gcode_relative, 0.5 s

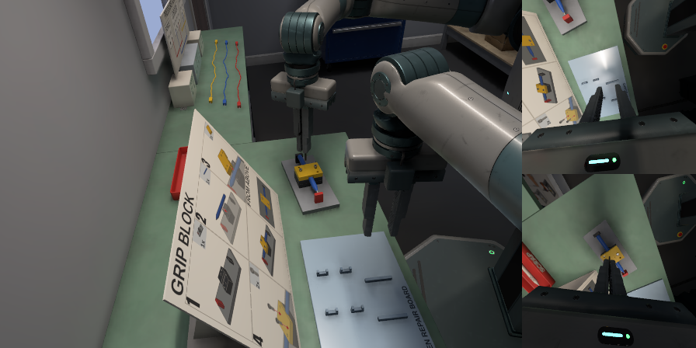R 586 110 119, 0 0 -100, -94 33 0, 3. L 427 361 141, 0 0 -100, -99 -15 0, 30. Base. Camera 498 778 597, 22 -74 -64, -97 -21 -9

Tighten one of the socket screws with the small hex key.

T1 G91 G1 X-1.9 Y-0.1 Z1.1 A-0.1 B-0.3 C56.2 S0.5
